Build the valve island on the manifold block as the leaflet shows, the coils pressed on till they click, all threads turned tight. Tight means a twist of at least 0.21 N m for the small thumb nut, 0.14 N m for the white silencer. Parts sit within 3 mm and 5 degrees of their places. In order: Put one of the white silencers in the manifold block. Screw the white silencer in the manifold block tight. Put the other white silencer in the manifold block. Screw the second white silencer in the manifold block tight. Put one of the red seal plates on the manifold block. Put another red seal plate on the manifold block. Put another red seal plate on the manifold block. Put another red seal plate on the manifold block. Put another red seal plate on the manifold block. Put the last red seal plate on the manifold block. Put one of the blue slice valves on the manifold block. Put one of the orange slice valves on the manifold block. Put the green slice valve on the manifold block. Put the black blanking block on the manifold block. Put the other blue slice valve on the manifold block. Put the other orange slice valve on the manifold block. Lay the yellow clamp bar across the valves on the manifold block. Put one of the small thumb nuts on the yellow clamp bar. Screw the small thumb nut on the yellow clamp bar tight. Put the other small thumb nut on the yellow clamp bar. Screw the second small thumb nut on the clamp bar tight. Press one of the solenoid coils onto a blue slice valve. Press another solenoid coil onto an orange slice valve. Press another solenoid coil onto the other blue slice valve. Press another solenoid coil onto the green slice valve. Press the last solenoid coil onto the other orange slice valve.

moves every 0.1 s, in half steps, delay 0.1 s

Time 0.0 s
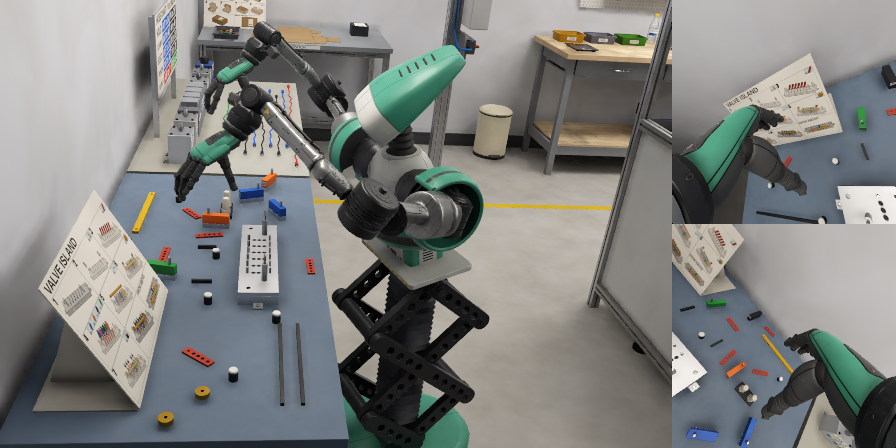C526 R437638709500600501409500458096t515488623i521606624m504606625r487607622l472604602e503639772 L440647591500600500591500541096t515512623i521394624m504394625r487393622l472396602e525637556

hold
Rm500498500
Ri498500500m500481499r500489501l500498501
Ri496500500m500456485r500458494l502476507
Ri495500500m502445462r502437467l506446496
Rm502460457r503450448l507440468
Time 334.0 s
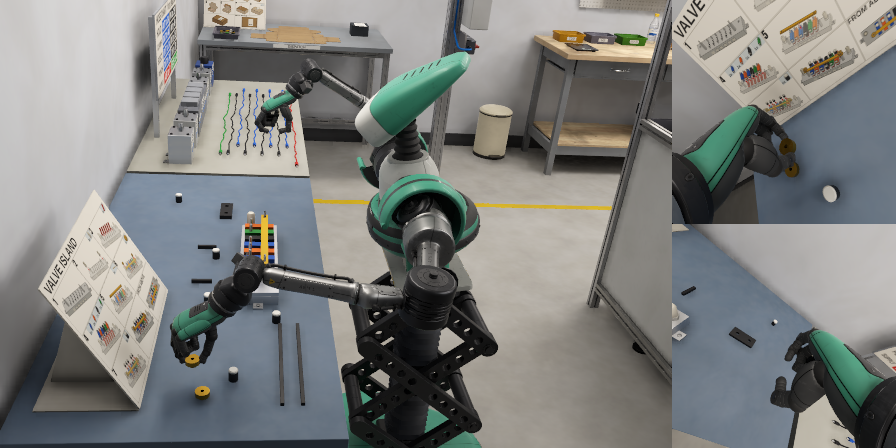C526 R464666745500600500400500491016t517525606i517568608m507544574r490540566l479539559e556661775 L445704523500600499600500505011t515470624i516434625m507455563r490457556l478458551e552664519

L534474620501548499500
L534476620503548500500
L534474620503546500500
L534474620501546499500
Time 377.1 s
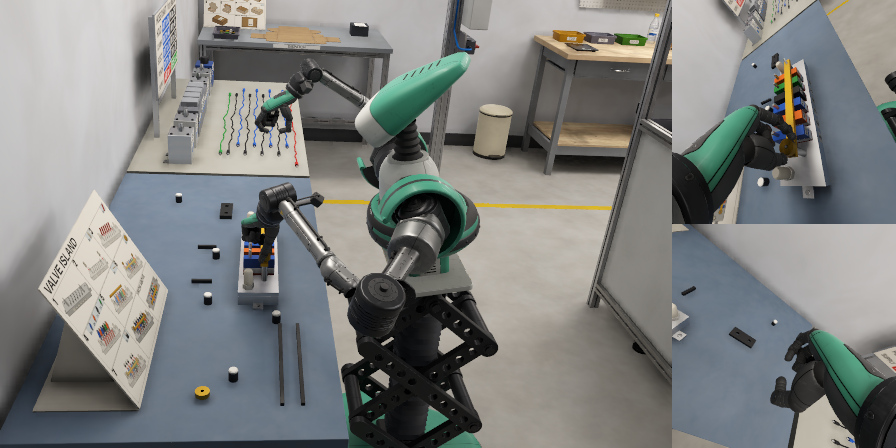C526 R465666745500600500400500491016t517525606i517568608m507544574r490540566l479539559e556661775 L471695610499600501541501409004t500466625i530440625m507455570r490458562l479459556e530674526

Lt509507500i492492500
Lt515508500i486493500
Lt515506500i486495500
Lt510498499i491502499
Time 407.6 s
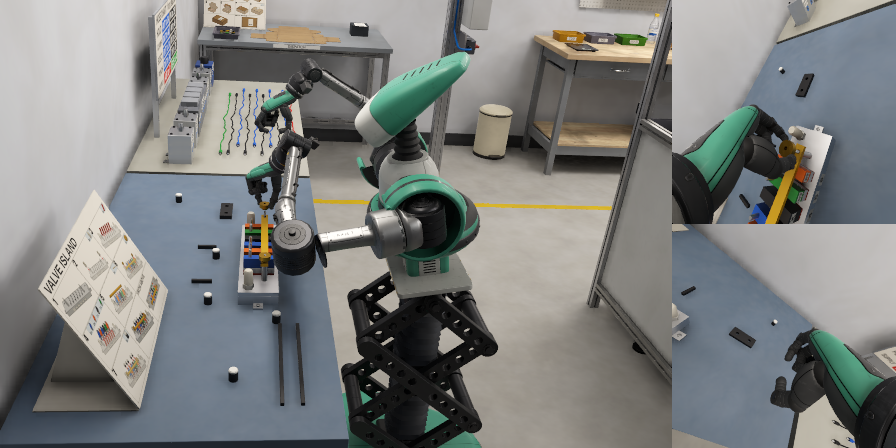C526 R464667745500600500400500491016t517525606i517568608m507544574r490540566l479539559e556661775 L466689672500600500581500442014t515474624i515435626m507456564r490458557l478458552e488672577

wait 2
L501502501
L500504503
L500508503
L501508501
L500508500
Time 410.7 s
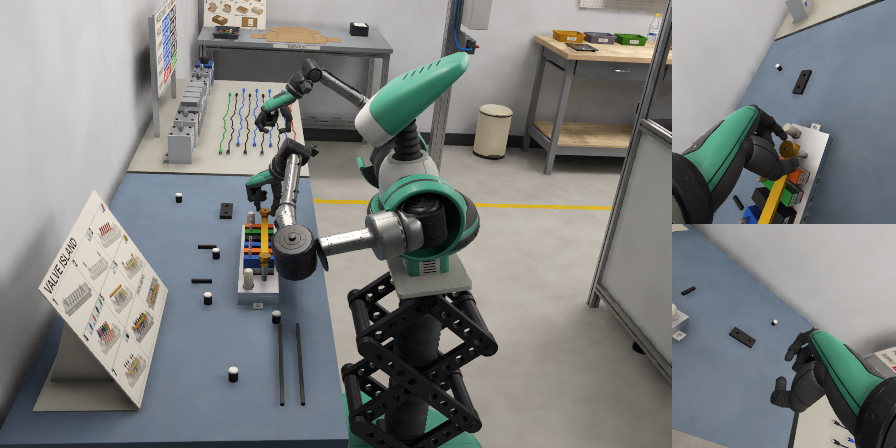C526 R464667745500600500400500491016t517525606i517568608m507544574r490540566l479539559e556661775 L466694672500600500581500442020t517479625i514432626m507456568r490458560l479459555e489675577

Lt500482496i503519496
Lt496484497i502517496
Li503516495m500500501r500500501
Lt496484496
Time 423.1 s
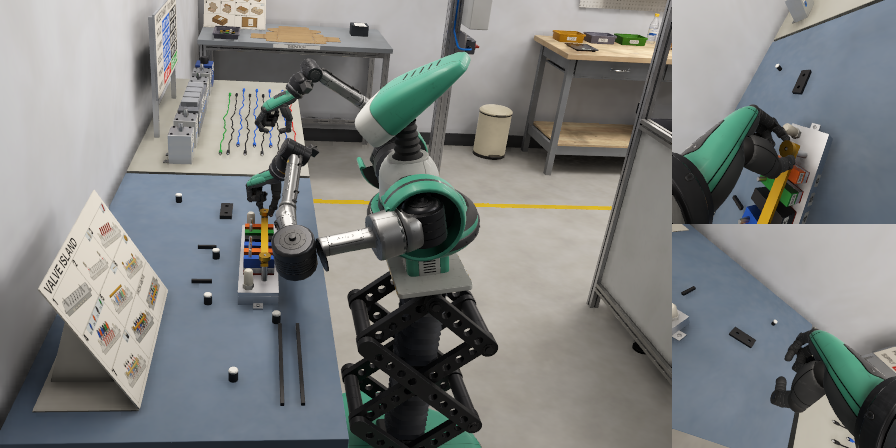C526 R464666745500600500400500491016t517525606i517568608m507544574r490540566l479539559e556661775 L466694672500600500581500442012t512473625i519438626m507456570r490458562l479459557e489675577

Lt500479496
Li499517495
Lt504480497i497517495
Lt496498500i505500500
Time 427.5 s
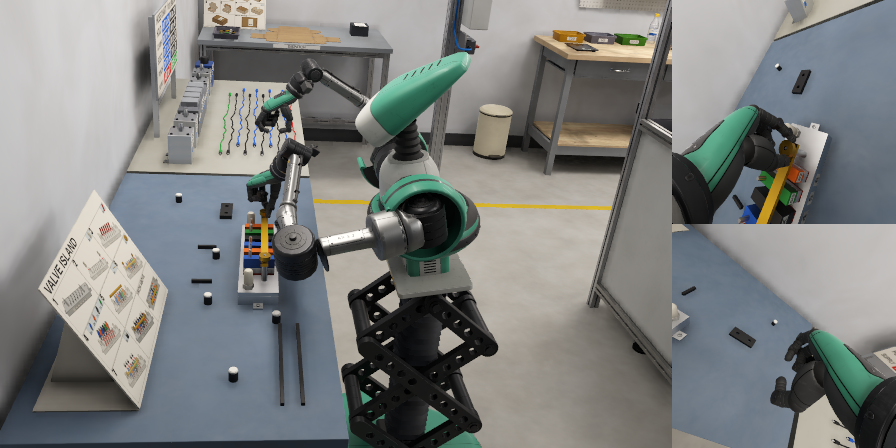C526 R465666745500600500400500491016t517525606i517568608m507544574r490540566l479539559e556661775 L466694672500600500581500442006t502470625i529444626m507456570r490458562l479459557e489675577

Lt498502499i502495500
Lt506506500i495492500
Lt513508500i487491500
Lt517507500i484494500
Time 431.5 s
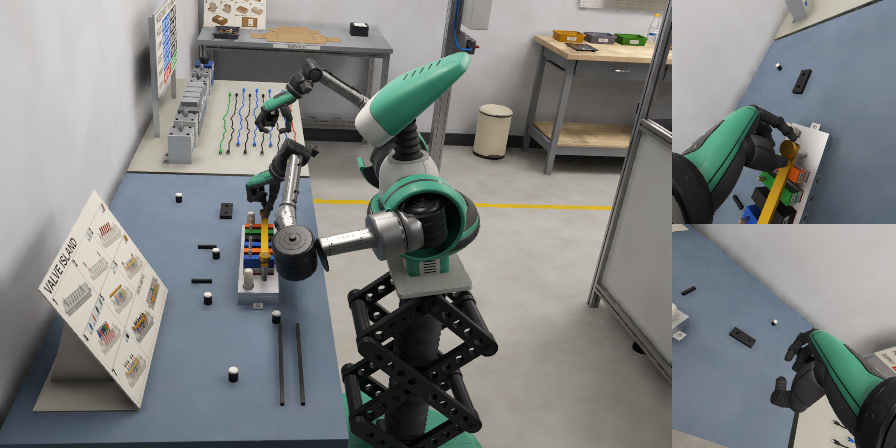C526 R464666745500600500400500491016t517525606i517568608m507544574r490540566l479539559e556661775 L466694672500600500581500442006t499470625i531442626m507456570r490458562l479459557e489675577

Lt507507500i493492500
Lt515508500i486492500
Lt517506499i485494500
Lt512500499i491501500
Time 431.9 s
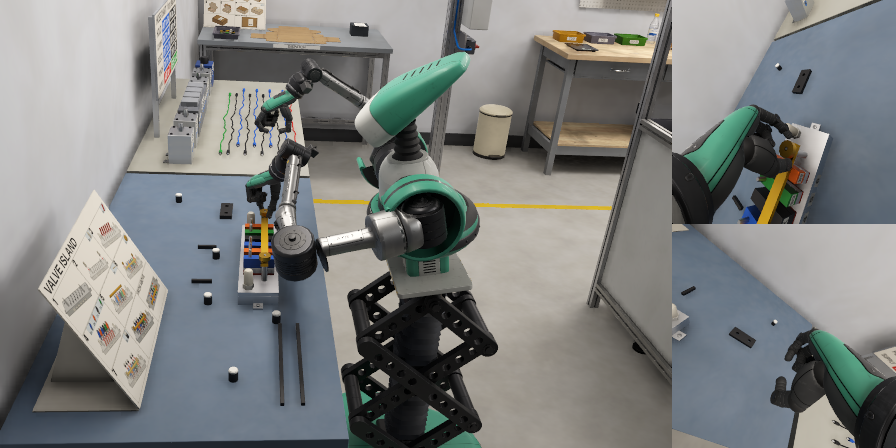C526 R464666745500600500400500491016t517525606i517568608m507544574r490540566l479539559e556661775 L466694672500600500581500442017t509477625i521433626m507456570r490458562l479459557e489675577

Lt505491498i497510498
Lt501484497i501517496
Lt500482497i502517496
Lt497484497
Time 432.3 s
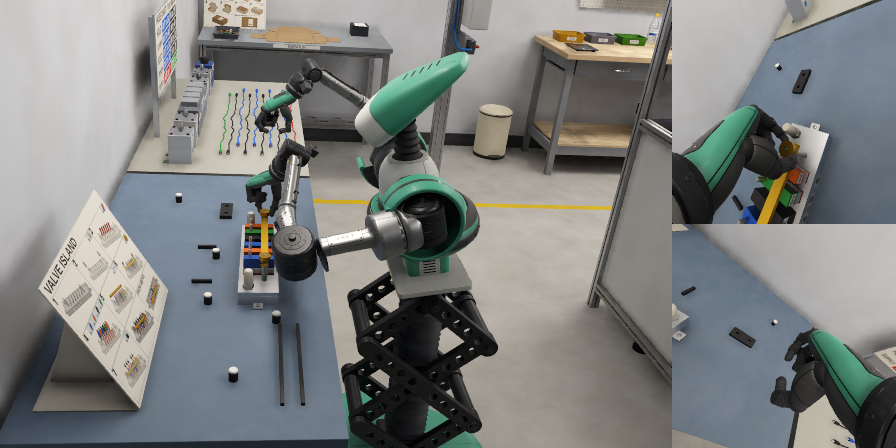C526 R464666745500600500400500491016t517525606i517568608m507544574r490540566l479539559e556661775 L466694672500600500581500442013t516474624i515437625m507456570r490458562l479459557e489675577

Li503516495
Lt496483496i504517495
Lt496482495i505517494
Lt497481495i505517494
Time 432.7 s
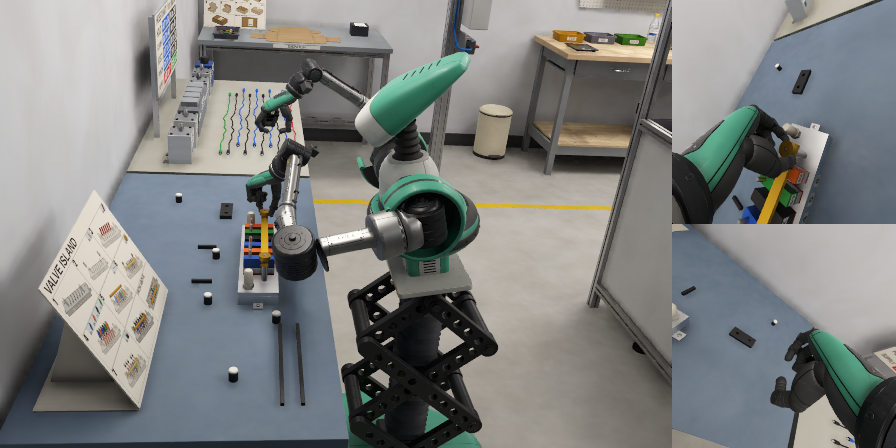C526 R464666745500600500400500491016t517525606i517568608m507544574r490540566l479539559e556661775 L466694672500600500581500442012t513474625i517438626m507456570r490458562l479459557e489675577

Lt498479496i503517494
Lt500479497i500517495
Lt502479497i498517495
Lt504479497
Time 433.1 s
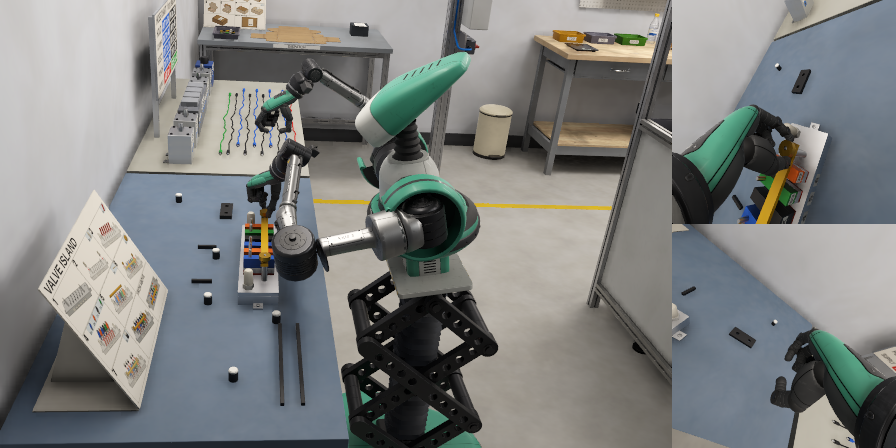C526 R465666745500600500400500491016t517525606i517568608m507544574r490540566l479539559e556661775 L466694672500600500581500442007t504471625i525442626m507456570r490458562l479459557e489675577

Lt496498500i505499500
Lt495501500i506496501
Lt498502499i505494500
Lt504505499i497492500
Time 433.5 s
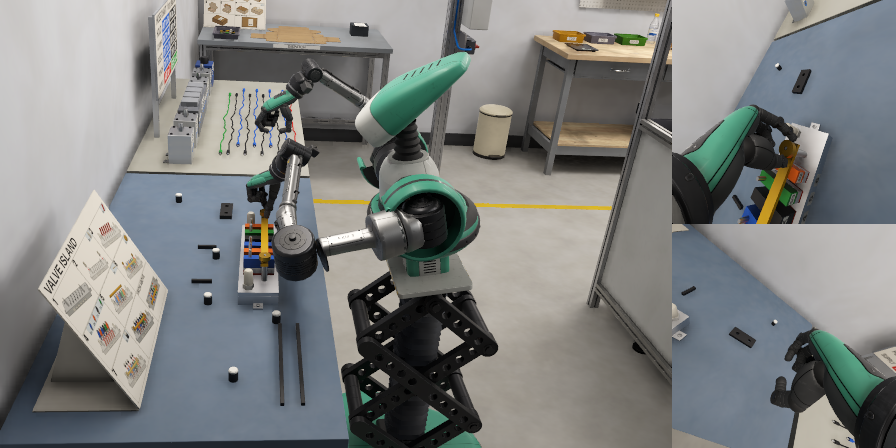C526 R464666745500600500400500491016t517525606i517568608m507544574r490540566l479539559e556661775 L466694672500600500581500442007t498471625i531442626m507456570r490458562l479459557e489675577

Lt513507500i489491500
Lt517507500i484493500
Lt514503500i488498500
Lt507495499i494506499
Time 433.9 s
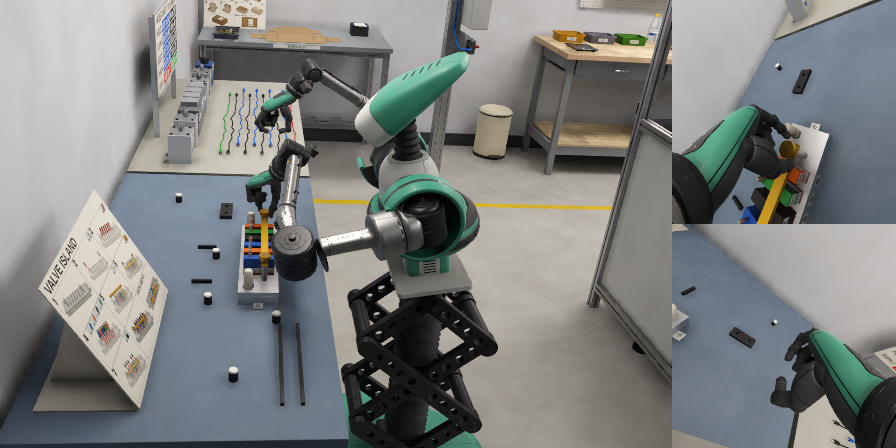C526 R464666745500600500400500491016t517525606i517568608m507544574r490540566l479539559e556661775 L466694672500600500581500442019t513477625i518432626m507456570r490458562l479459557e489675577

Lt502486497i500514497
Lt501482496i502518496
Lt497484496i503517495
Lt496484496
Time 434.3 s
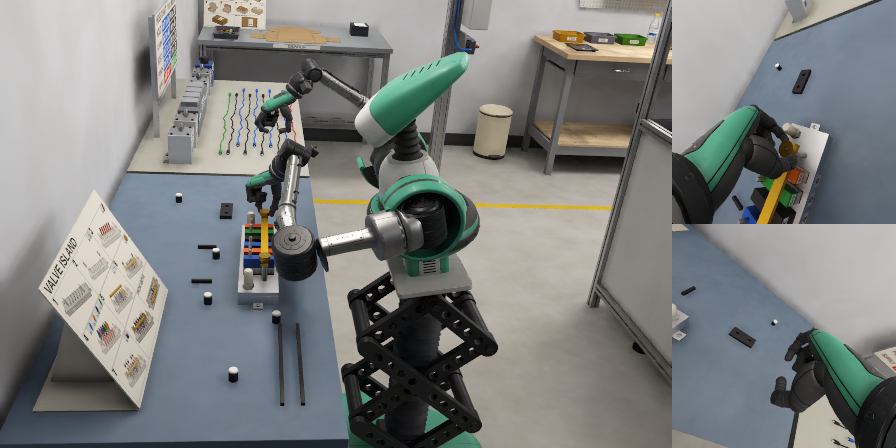C526 R464667745500600500400500491016t517525606i517568608m507544574r490540566l479539559e556661775 L466694672500600500581500442012t517474624i515437626m507456570r490458562l479459557e489675577

Lt496483496i504516495
Lt497482496i504517495
Lt497481496i504517494
Lt498480496i503517494
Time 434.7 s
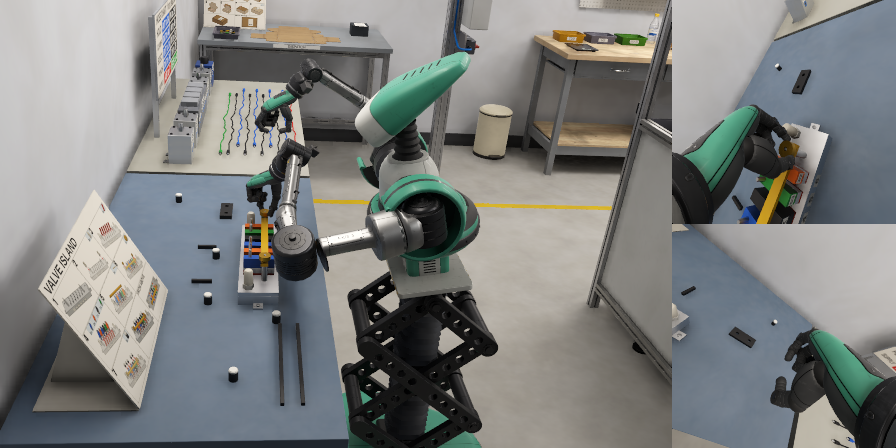C526 R465666745500600500400500491016t517525606i517568608m507544574r490540566l479539559e556661776 L466694672500600500581500442011t511473625i520438626m507456570r490458562l479459557e489675577

Lt499479496i501517494
Lt501479497i499517495
Li497516495
Lt496497500i503500501
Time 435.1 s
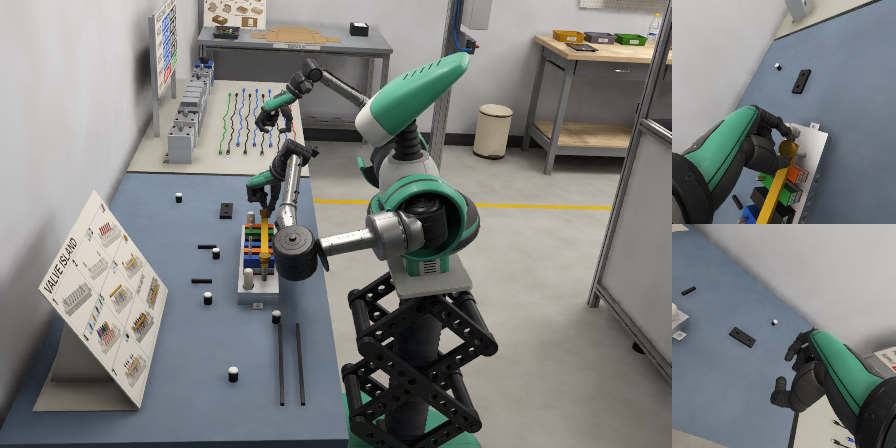C526 R465666745500600500400500491016t517525606i517568608m507544574r490540566l479539559e556661775 L466694672500600500581500442005t503470625i527443626m507456570r490458562l479459557e489675577

Lt495500499i505496500
Lt496501499
Lt501504500i500494500
Lt509507500i492492500
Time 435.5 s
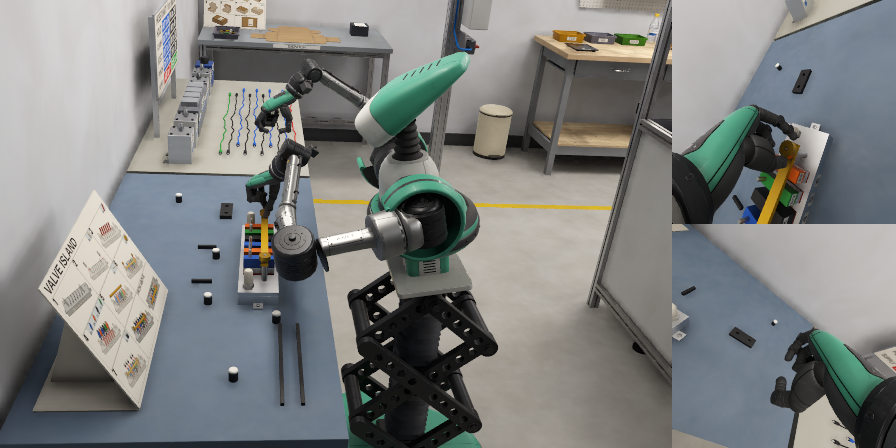C526 R464667745500600500400500491016t517525606i517568608m507544574r490540566l479539559e556661775 L466694672500600500581500442007t498470624i532441626m507456570r490458562l479459557e489675577

Lt515508500i485492500
Lt516505500i486495500
Lt510498500i491502500
Lt504489498i498511498
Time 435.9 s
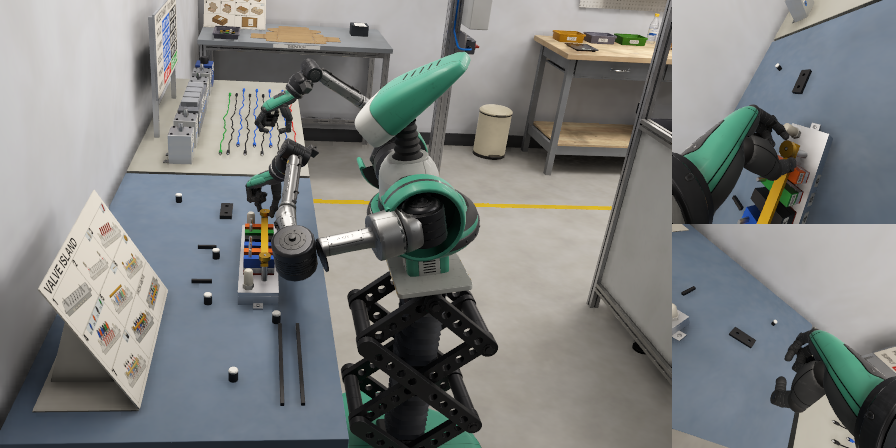C526 R464666745500600500400500491016t517525606i517568608m507544574r490540566l479539559e556661775 L466694672500600500581500442019t515478625i517432626m507456570r490458562l479459557e489675577

Lt501482496i502518496
Lt497484496i503518495
hold
Lt496484496i503517495
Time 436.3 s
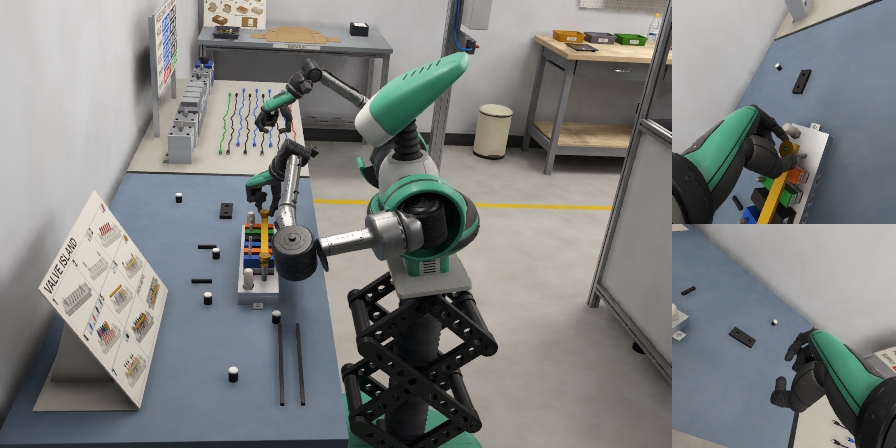C526 R464667745500600500400500491016t517525606i517568608m507544574r490540566l479539559e556661775 L466694672500600500581500442012t516474624i516437626m507456570r490458562l479459557e489675577

Lt497483496i504517495
Lt497482496
Lt498480496i503518494
Li502518494
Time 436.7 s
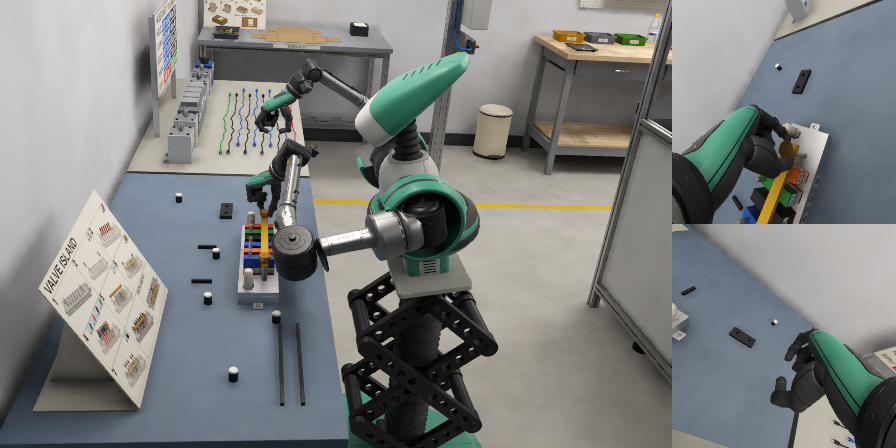C526 R464666745500600500400500491016t517525606i517568608m507544574r490540566l479539559e556661776 L466694672500600500581500442011t509473624i521438626m507456570r490458562l479459557e489675577

Lt501479497
Lt503479497i498517495
Lt496496500i503501500
Lt496499499i505499500
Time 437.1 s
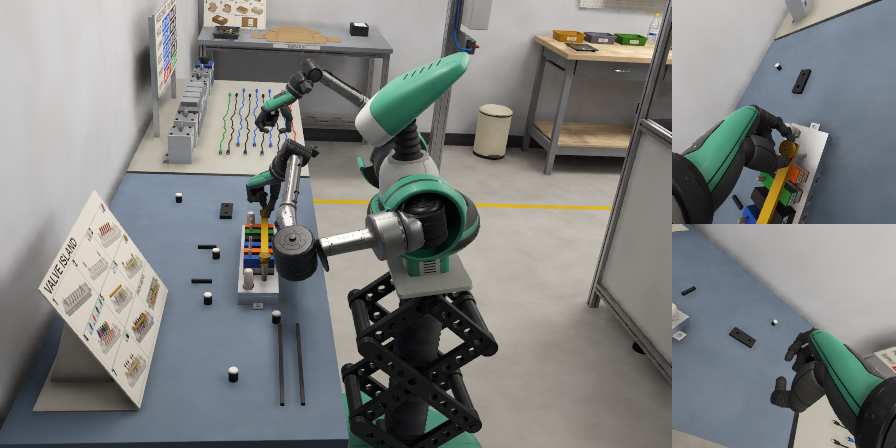C526 R465666745500600500400500491016t517525606i517568608m507544574r490540566l479539559e556661775 L466694672500600500581500442005t502469625i527443626m507456570r490458562l479459557e489675577

Lt495501500i505497500
Lt499502500i502495500
Lt506506500i495493500
Lt514508500i487492500
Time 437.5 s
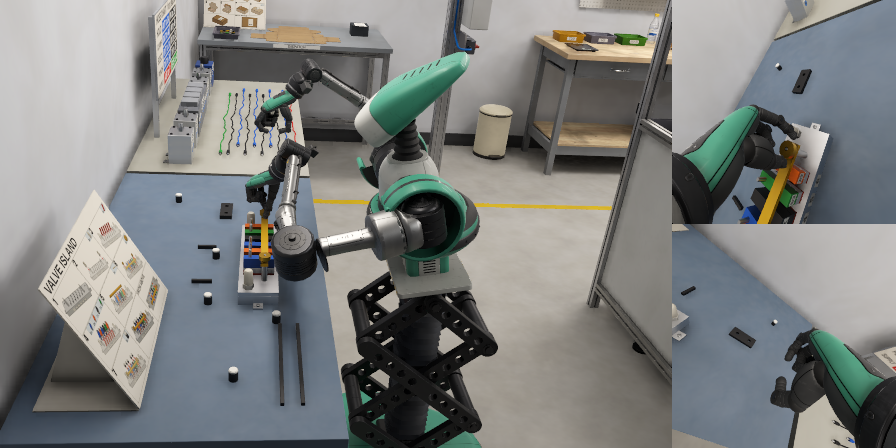C526 R464667745500600500400500491016t517525606i517568608m507544574r490540566l479539559e556661775 L465694672500600500581500442009t498471625i532439626m507456570r490458562l479459557e489675577

Lt517507499i484494500
Lt513502499i489499500
Lt506493499i496507499
Lt502485497i501516497
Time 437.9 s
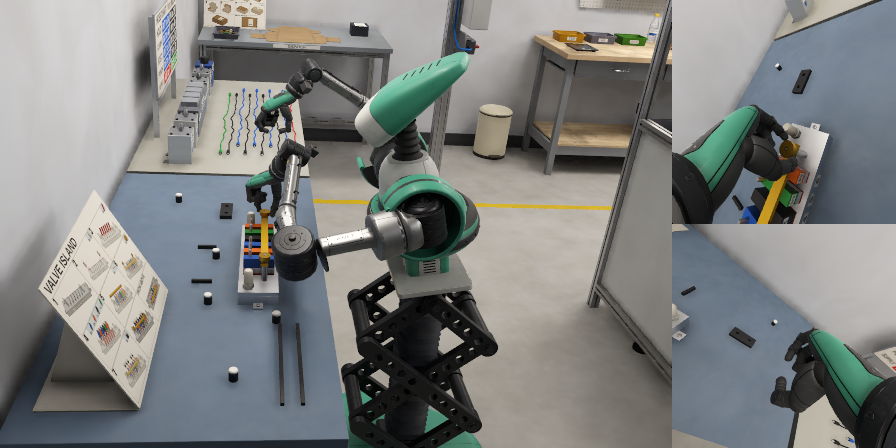C526 R464666745500600500400500491016t517525606i517568608m507544574r490540566l479539559e556661775 L466694672500600500581500442018t516477624i515433626m507456570r490458562l479459557e489675577

Lt501482497i503518496
Lt497484496
Li503516495
Lt496483496
